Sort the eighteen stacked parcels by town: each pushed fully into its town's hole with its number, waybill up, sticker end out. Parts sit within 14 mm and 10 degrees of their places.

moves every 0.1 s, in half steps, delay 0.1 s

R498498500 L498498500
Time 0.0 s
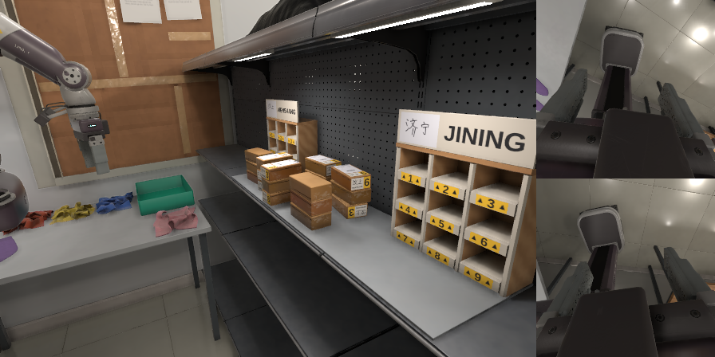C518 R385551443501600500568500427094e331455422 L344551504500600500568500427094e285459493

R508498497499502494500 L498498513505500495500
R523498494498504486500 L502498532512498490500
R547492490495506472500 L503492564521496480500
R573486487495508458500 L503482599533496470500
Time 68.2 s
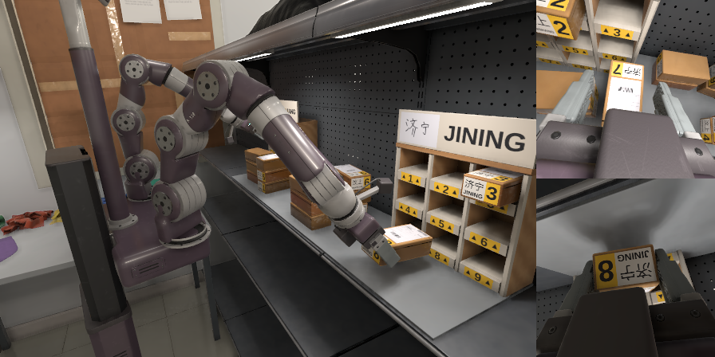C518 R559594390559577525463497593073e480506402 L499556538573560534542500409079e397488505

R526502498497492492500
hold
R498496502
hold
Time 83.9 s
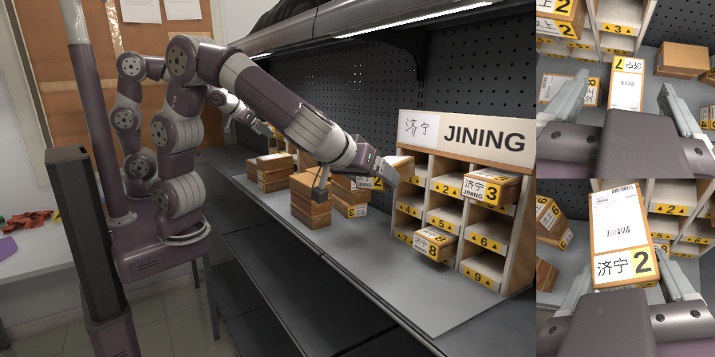C518 R558555396571558540554492416073e466492407 L494557535561574528542501409091e397486505

R540494473509520505500 L486556488489496520500
R524494496 L494530499
hold
L494500501498500500500
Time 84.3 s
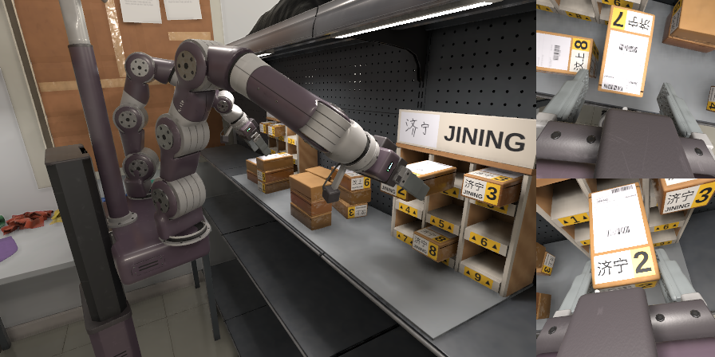C518 R565555389573559534542500409073e469493405 L491567532550583525544500410091e401487506

R496496501
L498498500
hold
L498498502
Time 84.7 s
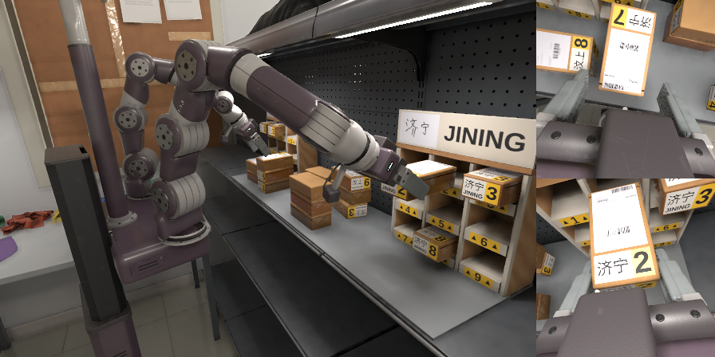C518 R565555389574559534542500409073e469493405 L491567532550583524544499410091e401487506

hold
R496494503
hold
hold
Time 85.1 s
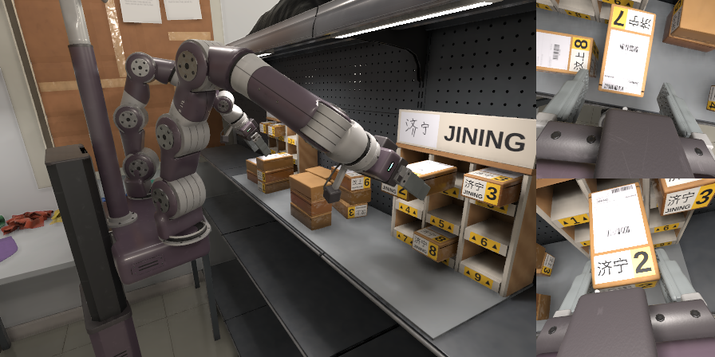C518 R565555390574559534542500409073e469493406 L491567532550583524544499410091e401487506

R498498502
hold
R498496500
R498494498498502498500
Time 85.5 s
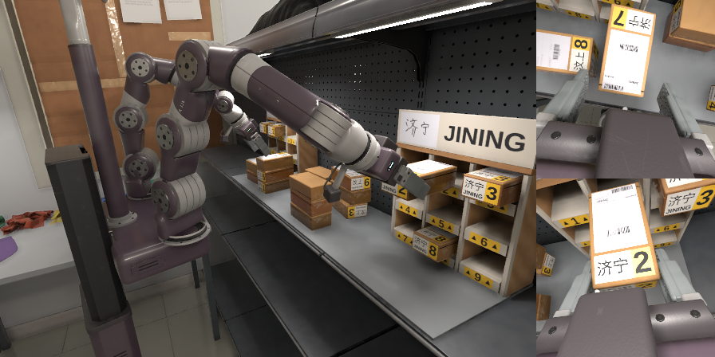C518 R565555390574559534542500409073e469493406 L491567532550583524544499410091e401487506

R502494500
R511494506
R520496511
R527498514
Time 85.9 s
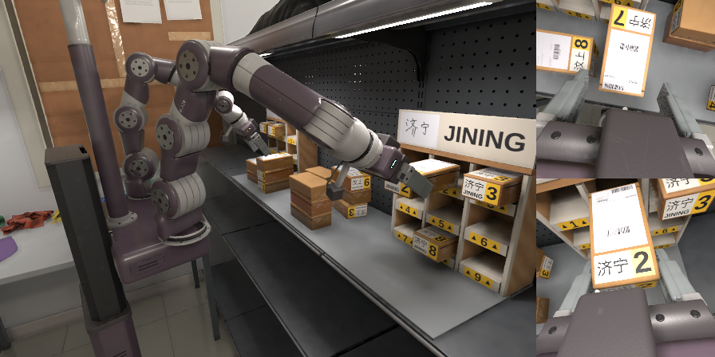C518 R568554391574559533541499409073e471494406 L491567532550583524544499410091e401487506

R534498519
R543496523
R549496524
R551496524
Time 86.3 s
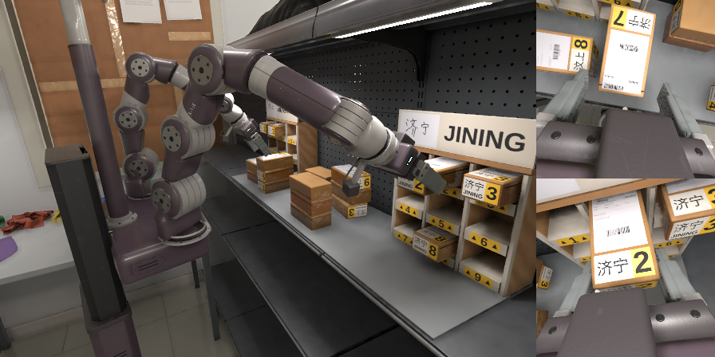C518 R577554395574559533541499409073e477496406 L491567532550583524544499410091e401487506

R549498524
R542500521
R531500517
R520500513
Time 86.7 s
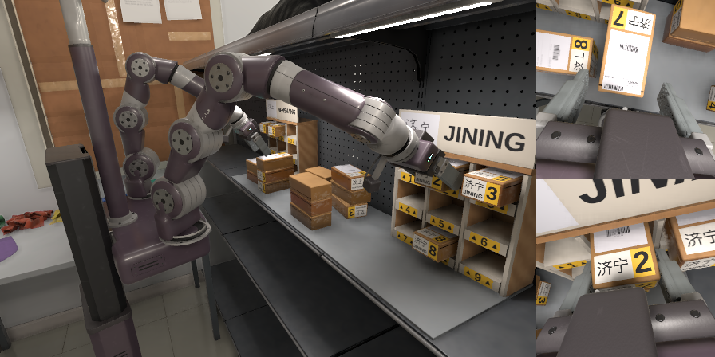C518 R587555399574559533541499409073e483500407 L491567532550583524544499410091e401487506

R509498507
hold
hold
hold
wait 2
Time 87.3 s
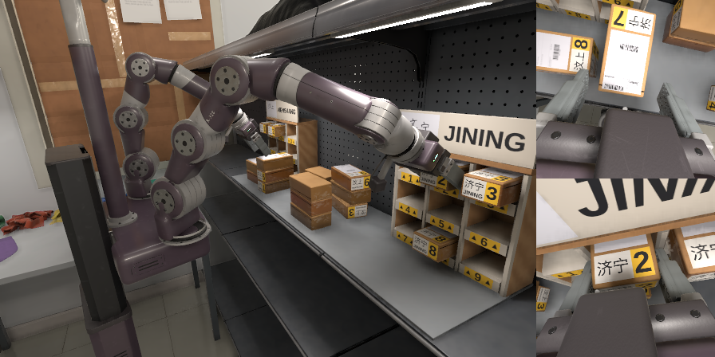C518 R589555400574559533541499409073e485501407 L491567532550583524544499410091e401487506

R494494501
hold
R496496499
R496498499500500500500
R496496501
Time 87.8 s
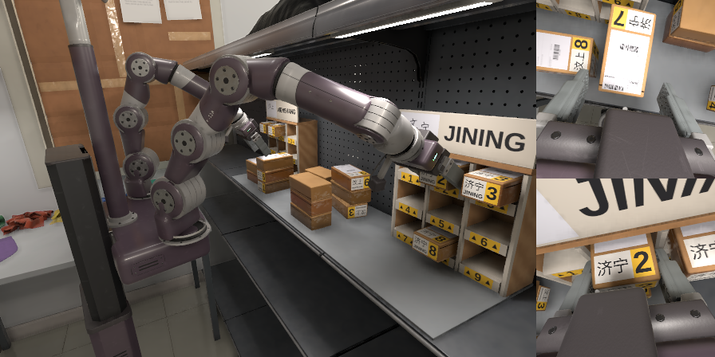C518 R588555400574559533541499409073e484501407 L491567532550583524544499410091e401487506

R496496501500500500510
R496496501500500500508
hold
hold
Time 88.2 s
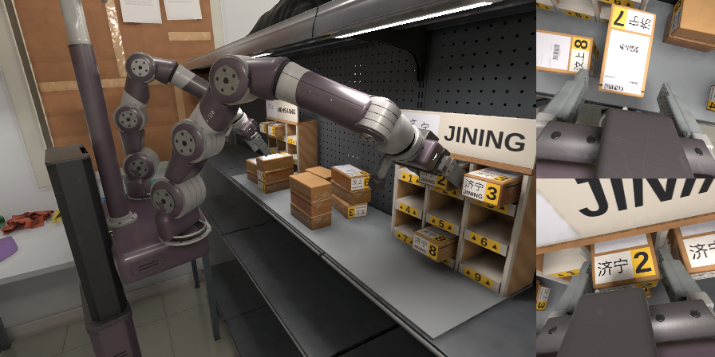C518 R588555400574559533541499409081e484500407 L491567532550583524544499410091e401487506

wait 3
L505510505
L512522508502500500500
L519536513
L525542514
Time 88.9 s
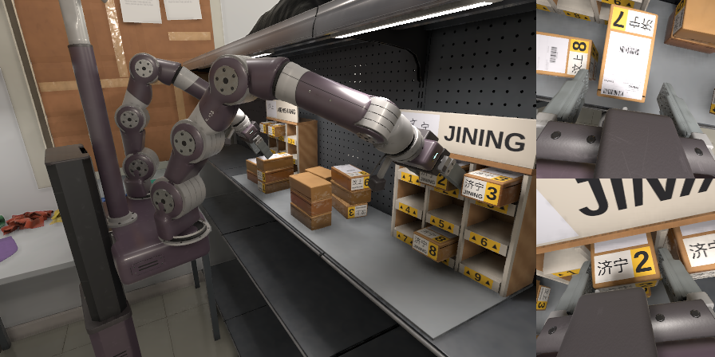C518 R588555400574559533541499409081e484501407 L494572533550583525544500410091e406489507

L525544514
L521540515
L514530512
L507518507
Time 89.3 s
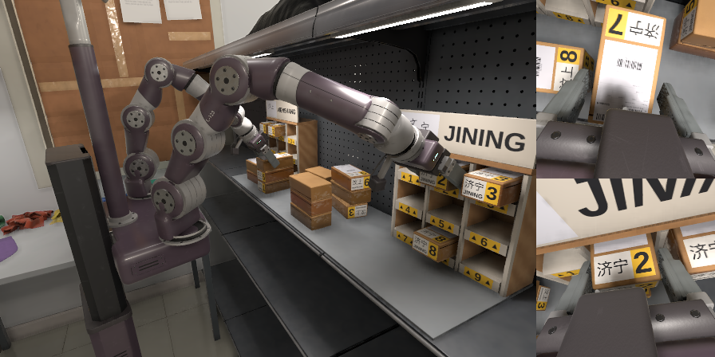C518 R589555400574559533541499409081e484500407 L499581536550583525544500410091e415492510

R496496501 L503508504
hold
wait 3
L496498503
hold
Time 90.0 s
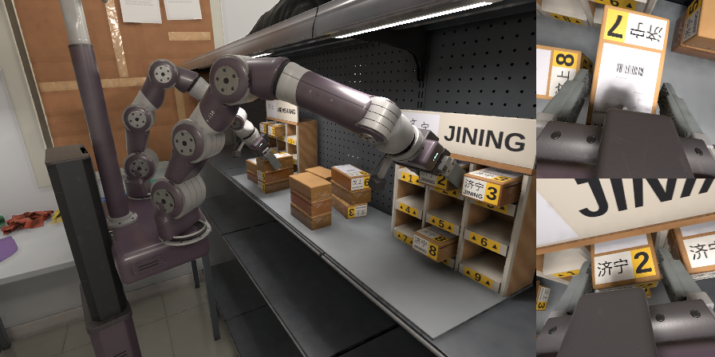C518 R589555400574559533541499409081e484501407 L500582537550583525544500410091e416493510

hold
hold
L496498501500500500479
hold
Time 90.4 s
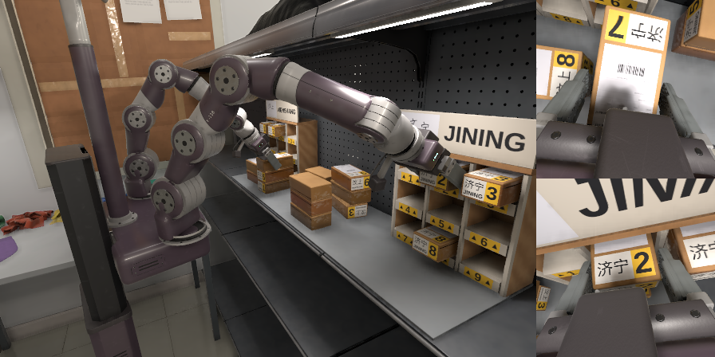C518 R589555400574559533541499409081e484500407 L500582537550583525544500410074e416493510

hold
hold
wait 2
R477496494 L498478500
R457496485 L498456500
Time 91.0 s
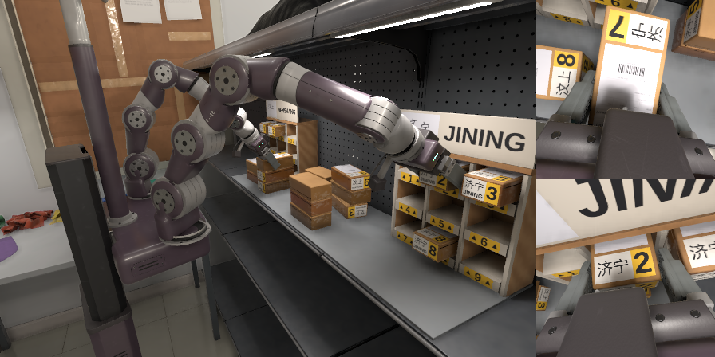C518 R587555400574559533541499409081e483500407 L500580537550583525544500410073e415492510

R441496478 L502434498507508491500
R433496477 L509420492515518481500
R419498504496490499500 L509428480529538481500
R410498540491478493500 L507440470542558485500
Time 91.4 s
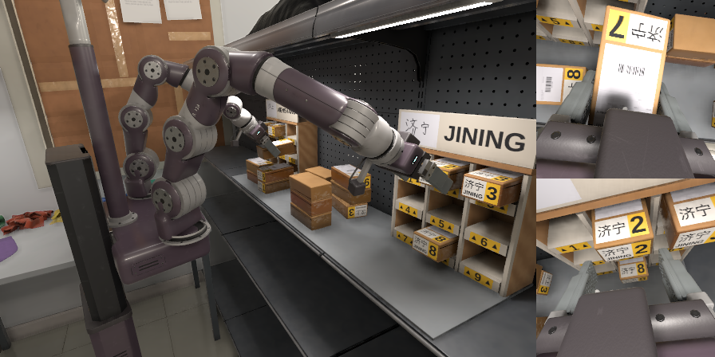C518 R573555396574559534543498410081e474495407 L502565534562574526530508405073e407489507

R414496580486464488500 L506456466548568486500
R423494605483452485500 L508464462551570487500
R427494616482446481500 L507470458553570487500
R427494618484444478500 L506474450553568487500
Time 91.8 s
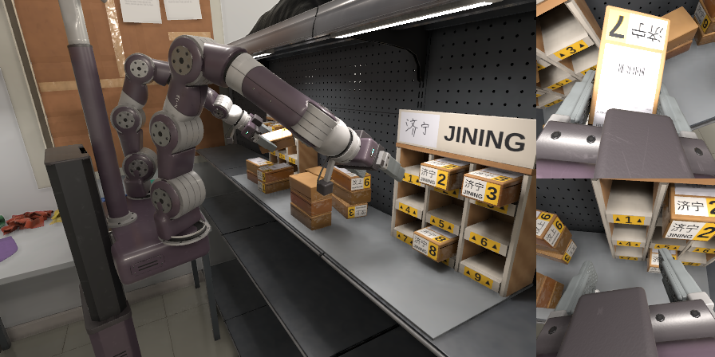C518 R556554416568555549567481428081e462490414 L504557526579559515484544412073e399488506

R425490617486444476500 L501476445552568485500
R424488615485444472500 L496478442552568483500e486496500
R423488615487442470500 L490480441550564481500
R420486613490442467500 L486482446545560480500
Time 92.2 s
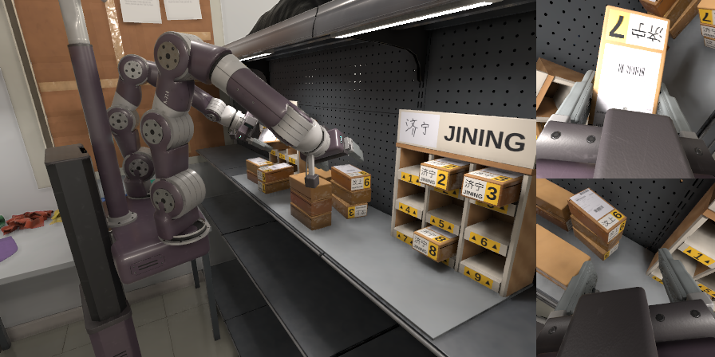C518 R540552441554549568583459463081e454487420 L504552514588547494456576452073e395488505

R418484610492444463500 L486486456533548482500
R415482608493444461500 L488492468522532488500
R413480604497444458500 L493494485509516494500
R410478599500444455500
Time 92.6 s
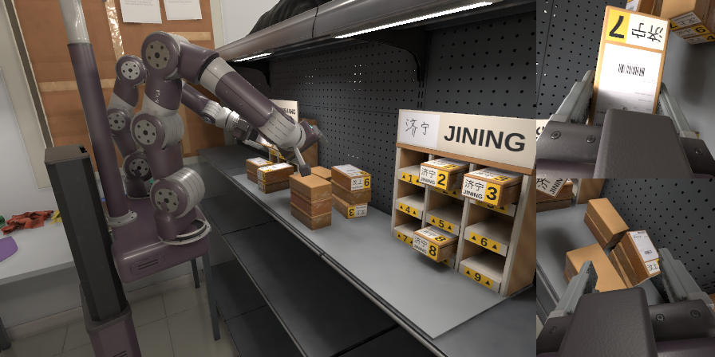C518 R523549463537540584575434499081e446486424 L501550506589541479454586479073e394489505

R413478592503446457500
R420480579503452461500
R437484558505464469500 L498498500
R456490538504476479500
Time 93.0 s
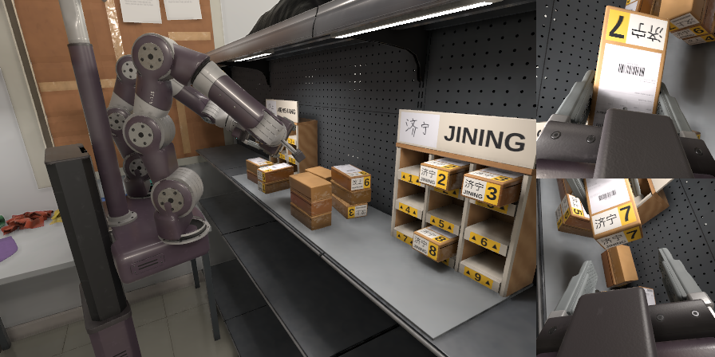C518 R506545480517531593550416519081e441487425 L502550507588541478454586479073e394489505

R477494518502486489500
R491496506
hold
hold
